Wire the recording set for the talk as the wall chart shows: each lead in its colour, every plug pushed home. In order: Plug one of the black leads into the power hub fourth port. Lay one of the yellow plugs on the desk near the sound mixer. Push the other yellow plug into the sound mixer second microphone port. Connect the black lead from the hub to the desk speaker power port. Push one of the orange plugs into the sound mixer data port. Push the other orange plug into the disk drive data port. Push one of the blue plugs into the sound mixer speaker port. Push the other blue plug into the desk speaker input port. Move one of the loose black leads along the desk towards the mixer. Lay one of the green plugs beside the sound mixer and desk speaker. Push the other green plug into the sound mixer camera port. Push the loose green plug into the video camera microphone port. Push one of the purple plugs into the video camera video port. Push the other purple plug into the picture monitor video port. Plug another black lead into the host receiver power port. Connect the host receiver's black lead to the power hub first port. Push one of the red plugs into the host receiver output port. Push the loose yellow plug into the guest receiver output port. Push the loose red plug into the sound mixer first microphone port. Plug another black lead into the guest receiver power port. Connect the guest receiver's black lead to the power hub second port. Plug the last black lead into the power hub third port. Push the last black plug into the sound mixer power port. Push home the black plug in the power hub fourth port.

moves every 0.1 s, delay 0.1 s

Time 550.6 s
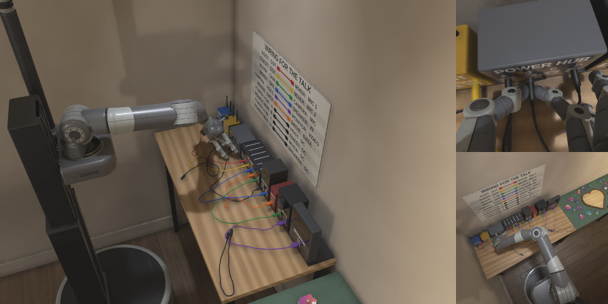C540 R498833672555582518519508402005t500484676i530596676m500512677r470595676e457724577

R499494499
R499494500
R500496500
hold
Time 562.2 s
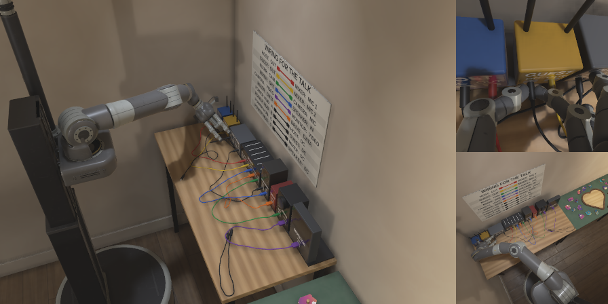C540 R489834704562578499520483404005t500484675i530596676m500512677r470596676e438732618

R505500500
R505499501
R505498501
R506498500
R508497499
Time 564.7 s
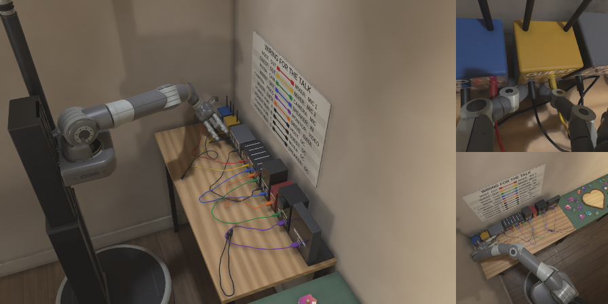C540 R488834704562578496516483403016t500480675i530624657m500519678r470624657e436733620

Rt500506500m500494500
Rt500502499m500494500
Rt500506498m500492497
Rt500516493i500497503m500477489r500502499
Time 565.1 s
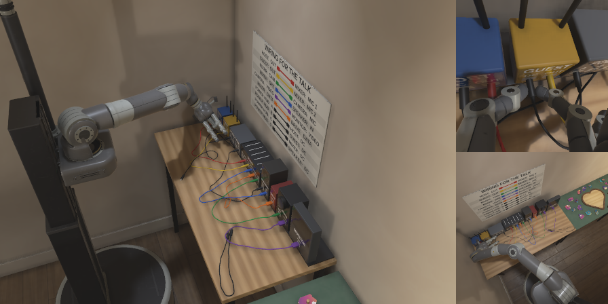C540 R488834703563577495513483402010t500482677i530624657m500515679r470620661e435733620

Rt500526487i500493506m500465479r500498502
Rt500528485i500492506m500462476r500494505
Rt500528486i500492506m500462477r500492506
Ri500492506r500492506
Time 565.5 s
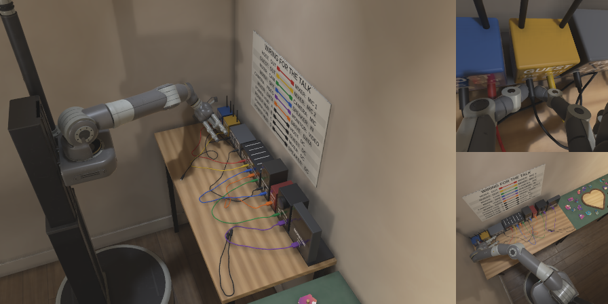C540 R488834703563577495513483402006t500483676i530618662m500512678r470618663e435733620

Ri500492505r500494504
Ri500492505r500494504
Ri500492505r500495503
Ri500492505r500495503
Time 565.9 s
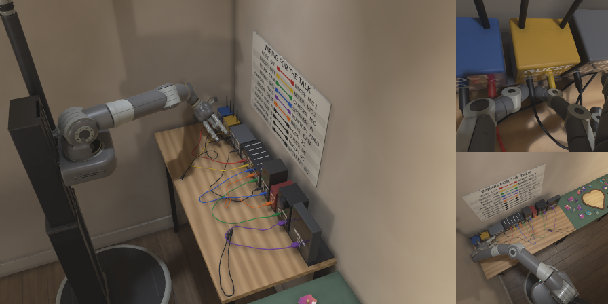C540 R488834703563577495513483402005t500484676i530608669m500512678r470609669e435733620

Ri500492505r500496502
Ri500494503r500496502
Rr500496502
R500499500i500498501r500496502
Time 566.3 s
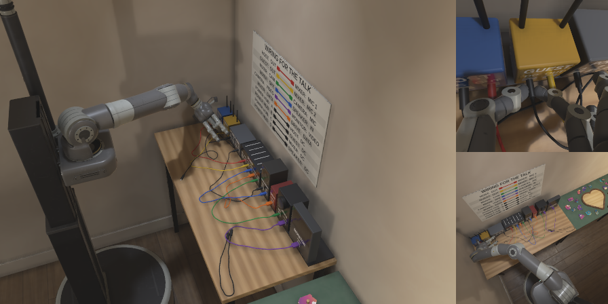C540 R488834703563577495513483402005t500484676i530599675m500512678r470603673e435733620

R501499500i500497501r500496502
R502499500
R503499500m500462477r500497501
R504499500
R504499501i500499500r500497501
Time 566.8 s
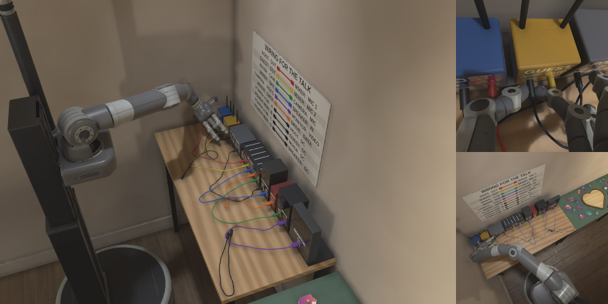C540 R488834704563578495513483402005t500484676i530595676m500512678r470598675e435734620

R505499501
R506499501
R507499501
hold
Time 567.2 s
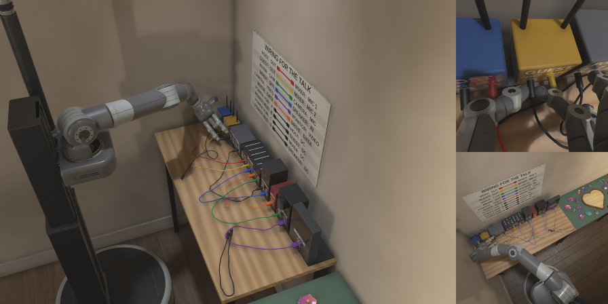C540 R488834704563578495513483402005t500484675i530594676m500513678r470596675e435734621

R506499500
R504499499
R501499498
hold
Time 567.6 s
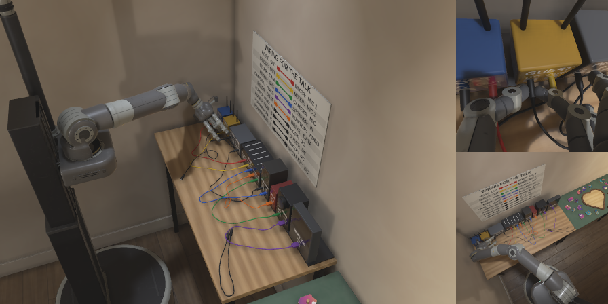C540 R488834704563578495513483402005t500484676i530594676m500512678r470596675e435734621

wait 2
R501499500
R501500500i500501500
Rt500519491i500508496m500471485r500506497
Rt500506497i500520489m500491495r500519489
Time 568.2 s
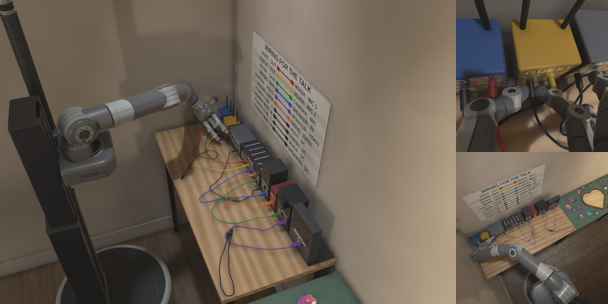C540 R488834704563578495513483402005t500484676i530595676m500512678r470596675e435734621

Rt500496500i500527483m500505500r500520488
Rt500494500i500520487m500507500r500516489
Ri500512490m500507501r500513490
R500500500t500495501m500504501
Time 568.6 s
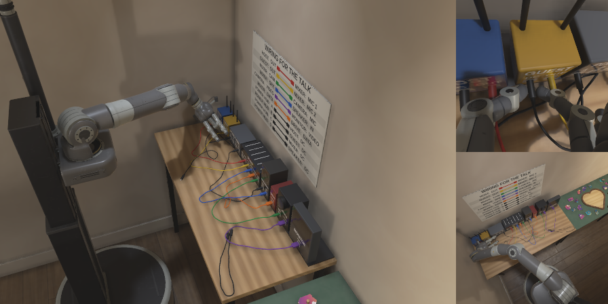C540 R488834704563577495513483402014t500481675i530622660m500518678r470617663e435734621

Rt500496501
R500499500i500503497
R499494500i500503497
R499488499i500503497m500499500
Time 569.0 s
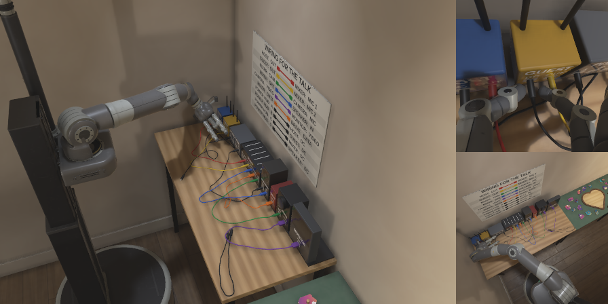C540 R488833704563577495513483402019t500478676i530620661m500520678r470625657e435734621

R498484495500498499500i500503497m500499500
R499484489501496498500t500501500i500503497
R505487478502496498500i500503497
R509492469504496499500t500502500i500503497e525480464
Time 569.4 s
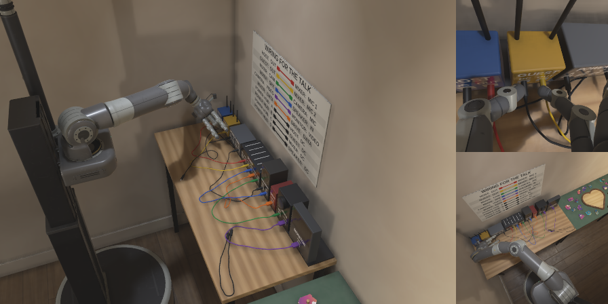C540 R488827700565576498517484403019t500477676i530617663m500519678r470625657e438727617

R514498464505494499500e527484456
R518503465504493499500i500505496e523489457
R518507472503495499500i500506495
R514510480503497499500
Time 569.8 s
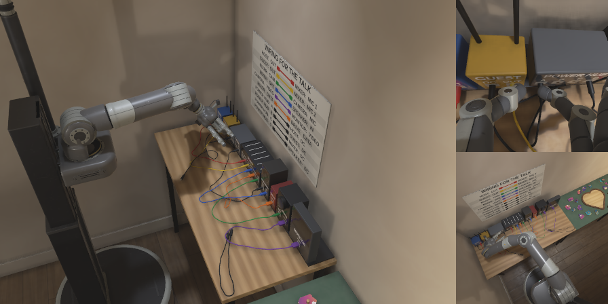C540 R495826686566574509525489404017t500479676i530617664m500519678r470625657e449719600

R507506490i500505496
R502502496i500505496
Ri500505496
Ri500503497
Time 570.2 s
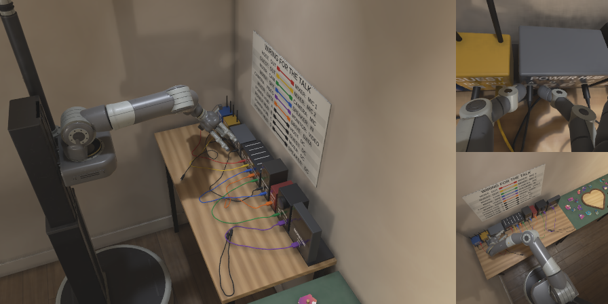C540 R497828682567574512527491404017t500479676i530622660m500519678r470625657e452719594

R501501500
R501507500i500502498
R501514501
R500516501
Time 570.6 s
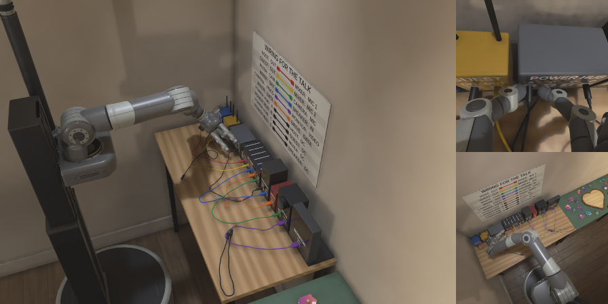C540 R498831682567574512527491404017t500479676i530624657m500519678r470625657e452720594

R500514500
R500512499
R498511499
R494508498t500499500
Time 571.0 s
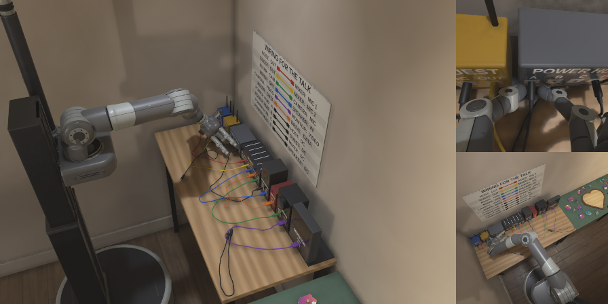C540 R498837682567574512527492404016t500479676i530625657m500519678r470625657e451725596

R489506496m500501500
R487503495
R485501495
R485500495
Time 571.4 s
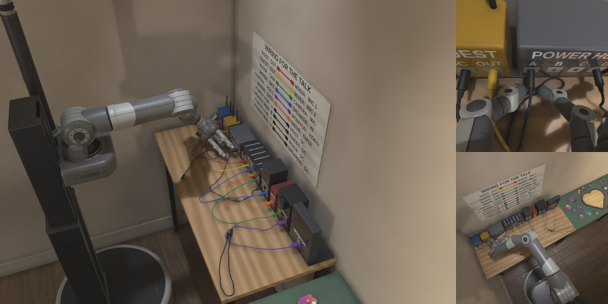C540 R493838680566574512527492404017t500479676i530625657m500519678r470625657e451725596

R488499496t500499500
R492494497e502496497
R495489498
R499484499
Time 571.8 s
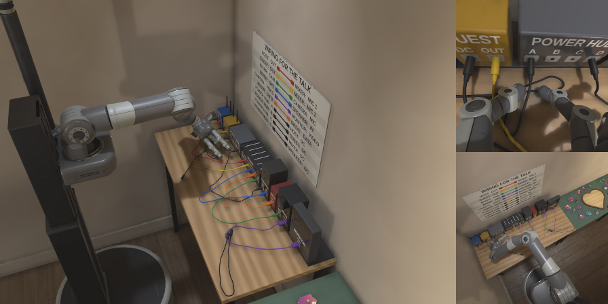C540 R488836679567574512527491404018t500478676i530625657m500520678r470625657e452723595

R500482500
R499481500
R499483499
R499490499
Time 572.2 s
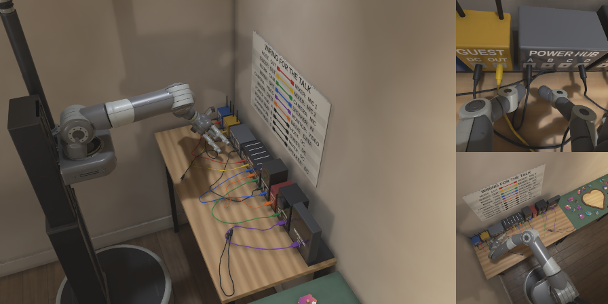C540 R488829678566574512527491404019t500478676i530625657m500520678r470625657e452717594

Rt500501500
R500500500
hold
R501500498
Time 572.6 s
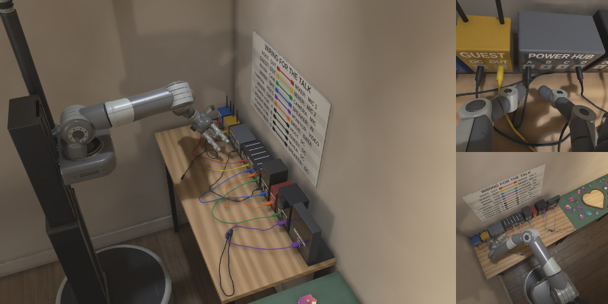C540 R488827678566574512527491404018t500479676i530625657m500520678r470625657e452715593

R505501489498500500500e503501493
R508504480497500499500e504499489
R508511479498500499500e504504490
R507517484e504511491
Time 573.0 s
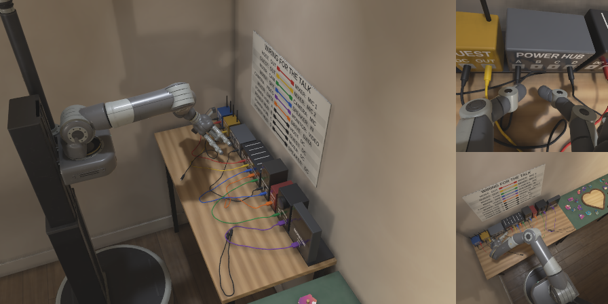C540 R490829671567573510527488404018t500479676i530625657m500520678r470625657e453715590

R505520491
R501519497
R498515502
R497511506
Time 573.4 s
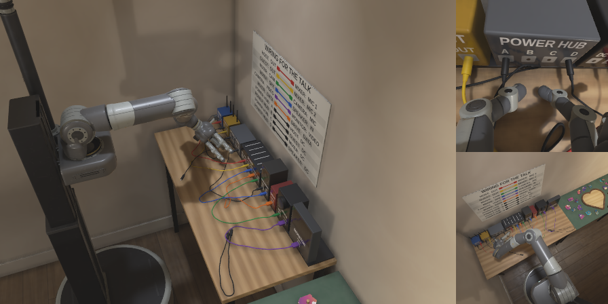C540 R491837669567573509526488404018t500479676i530625657m500520678r470625657e454721590

R495505511
R491502515t500499500
R489500518
R488500518e494507514
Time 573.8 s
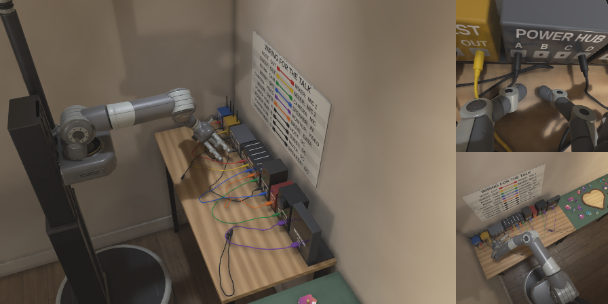C540 R488839675567573509526488404017t500480676i530625657m500520678r470625657e452723595

R488500518
R489500516t500498501
R489500514
R492499509t500498501
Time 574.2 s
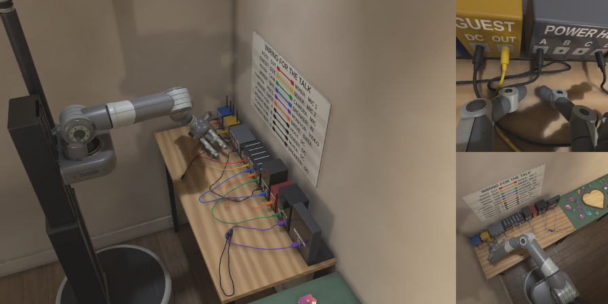C540 R484839682567573509526488404017t500479676i530625657m500520678r470625657e449725600

R498495500t500498500
R504491492
R508484488t500498500
R510479487e507484485
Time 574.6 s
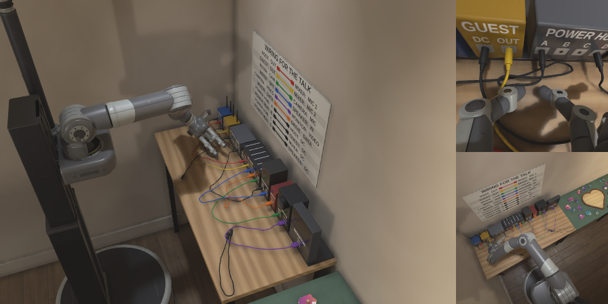C540 R484835680567573510527488404020t500477676i530625657m500520678r470625657e450721599

R510477489e506483485
R507479490t500501500e505484486
R504488494
R502496499t500502500
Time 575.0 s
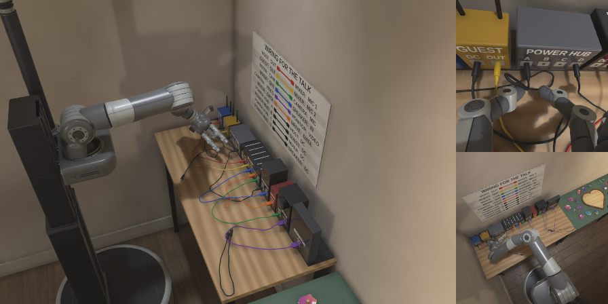C540 R487826676567573510527488404020t500477676i530625657m500520678r470625657e452715593

hold
R500500500
R499500499t500502499
R494500498
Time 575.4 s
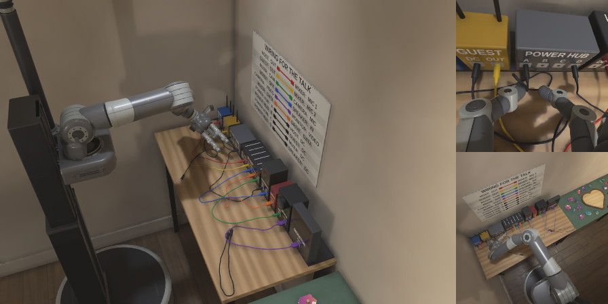C540 R487827676567573509526488404019t500478676i530625657m500520678r470625657e452715593

R488500497
R483499495500501500500
R480497493500502500500
R477493491500503500500
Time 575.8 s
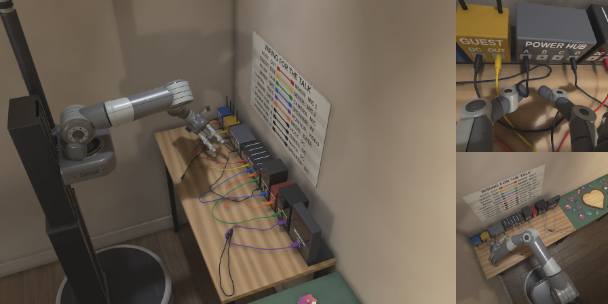C540 R481826675567573509526488404018t500479675i530625657m500520678r470625657e452714594

R478491490499504500500t500499500e498491502
R486494493
hold
R500500500500501500500
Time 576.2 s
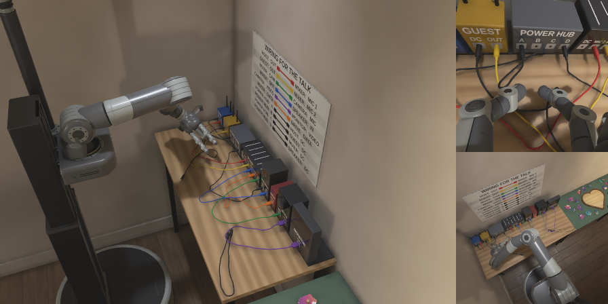C540 R474824671568573506522488403018t500478676i530625657m500520678r470625657e451710594

hold
hold
Rt500500501
Rt500490504m500510503
Rt500471507m500533506
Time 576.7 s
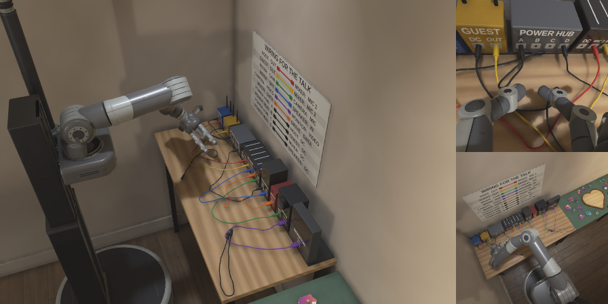C540 R474824671568573506521488403019t500478676i530625657m500520678r470625657e451710595

R500500500t500444504m500553504
Rt500443498m500554497
Rt500454493m500540493
Rt500476493
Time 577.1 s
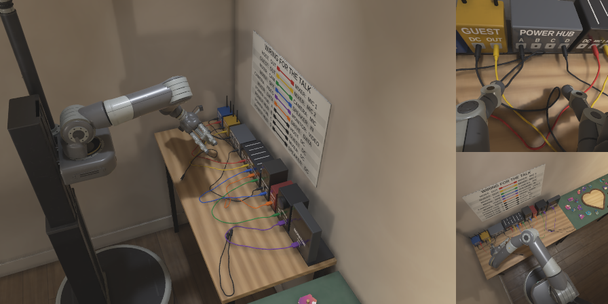C540 R474824671568573506521488403128t500425682i530625657m500576682r470625657e451710595

Rt500488495
Rt500495498
R499498499t500501499m500496500
R495491497503503502500t500511500m500488500
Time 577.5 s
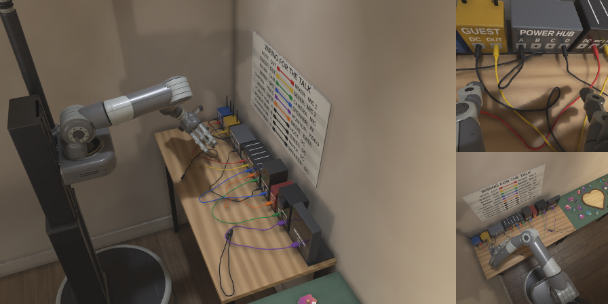C540 R474824671568573506521488403152t500409676i530625657m500590678r470625657e451710595

R491484494506508504500m500488500
R489483491508515505500t500510499m500489499
R489485489510521506500t500508499m500489499e500488494
R488488488511524506500t500507500m500488500e500489494
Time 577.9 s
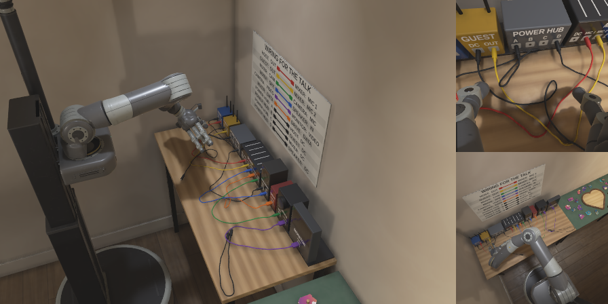C540 R470818669565576504509497400133t500420676i530625657m500576678r470625657e451705592

R488489487512525506500t500507500m500487500e499488495
R488490485512525505500t500507500m500487501e499487494
R489492484511525504500t500508499m500488500e499488494
R489494484510525503500t500508499m500488500e498488496
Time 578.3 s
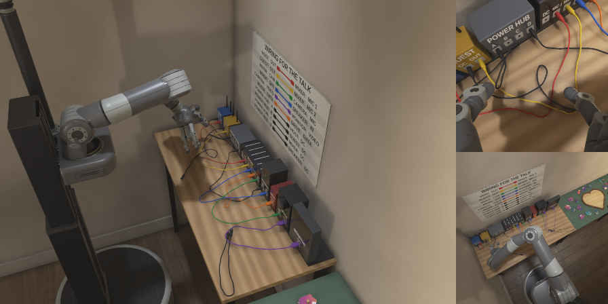C540 R464813662557582495467517407106t500429676i530625657m500558678r470625657e451698589

R488495483510525503500t500509500m500488498e497488498
R488497482509525502500t500509500m500488492e497488498
R489499481508526502500t500510500m500488486e497490499
R490501480506526502500t500510500m500488485e497492500
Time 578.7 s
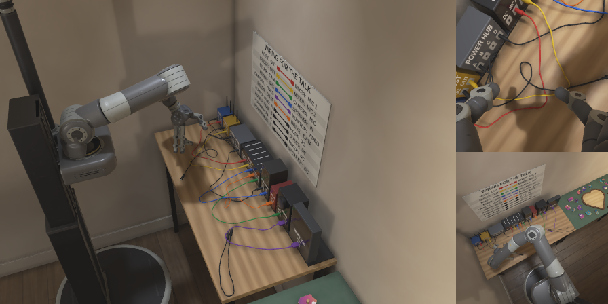C540 R459811655551585488438527427084t500437676i530625657m500545675r470625657e450694587

R490503479504527503500t500510500m500489490e497494502
R490506479502528504500t500510498m500490495e498497503
R492509480500528504500t500512491m500491499e499501504
R494511480498528506500t500512486m500488499e501506503
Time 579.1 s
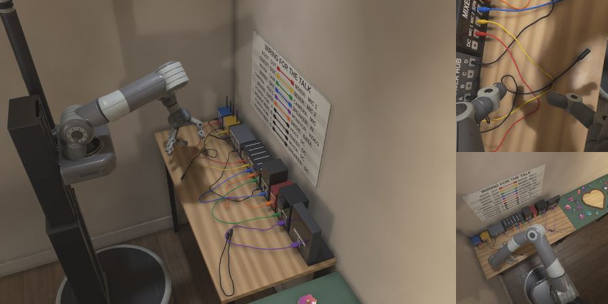C540 R454813644538589474410528466055t500451675i530625657m500529660r470625657e449691588

R494513480496528508500t500511484m500489500e503510501
R496516481495527510500t500511489m500495500e505516500
R498517482494527512500t500508495m500497500e507521499
R500519483493526513500t500507499e508526498
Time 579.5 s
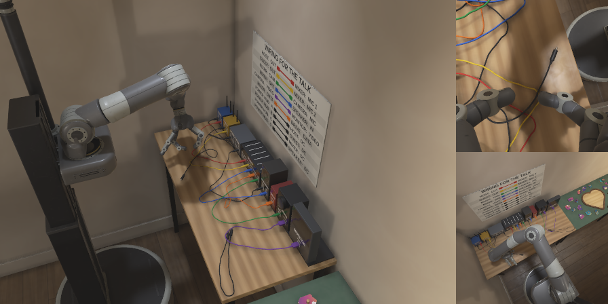C540 R451818636516590459402518501030t500465659i530625657m500518660r470625657e450695588

R501520484493525514500t500505501e508530498
R501521485493523514500t500506501m500499500e508534497
R501520487494519514500t500507500
R500520488495512512500t500506500
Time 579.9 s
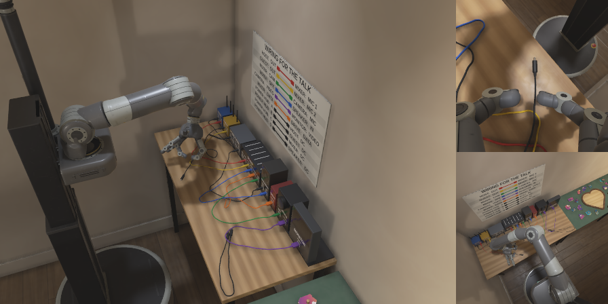C540 R451827629480584450407500538022t500472658i530625657m500517660r470625657e454708586

R500518491496506508500t500506500
R499510495498503504500t500505500
R499503498t500501499m500498499
Rt500504497i500495504m500492496r500497502
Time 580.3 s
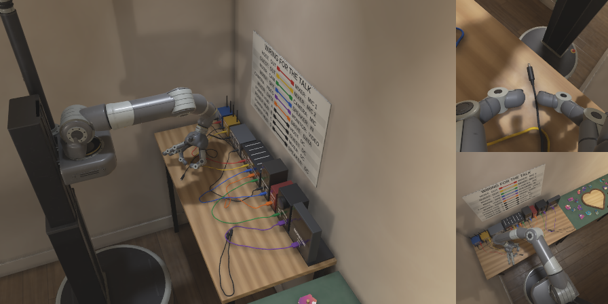C540 R450834625462577449414490550015t500479658i530625657m500517660r470625657e455718587

Rt500501499i500499501m500497499r500499500
Rt500505498i500495504m500494497r500497502
Rt500501501i500503498m500505502r500503498
Rt500500501
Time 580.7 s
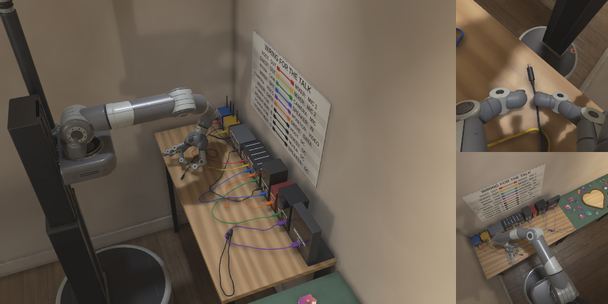C540 R450834625462578450414490550007t500481657i530622659m500512658r470622659e455718586

Rm500505503
R499501499500499500500
R494505492500496500500
R489510485500493500500
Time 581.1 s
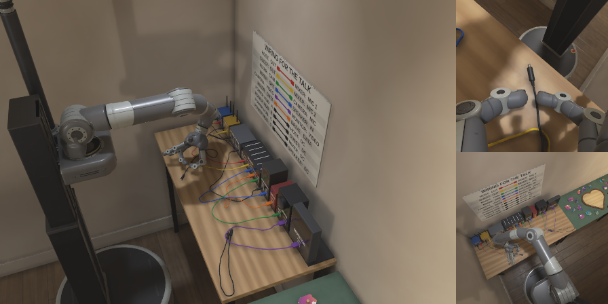C540 R450834625463578449413490549012t500482658i530625657m500516660r470625657e455718586

R488514484500494500500
R491515488500495501500e502511496
R495514494
R498511497
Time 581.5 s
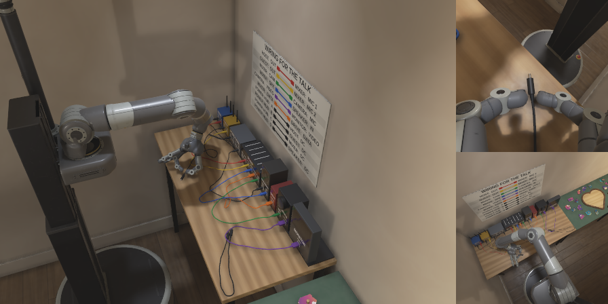C540 R446840619467577446409490541012t500481658i530625657m500516660r470625657e455720584

R500506499
R500503500
hold
Rt500505501m500496500
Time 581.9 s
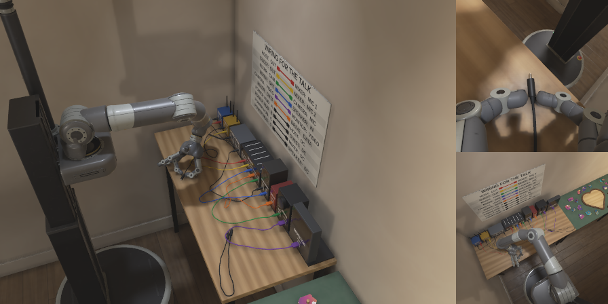C540 R445843618467577446409490540012t500482657i530625657m500516660r470625657e456722584

Rm500495500
Rt500505501m500495500
Rt500504500m500495500
Rt500502498i500499501m500494497r500499501
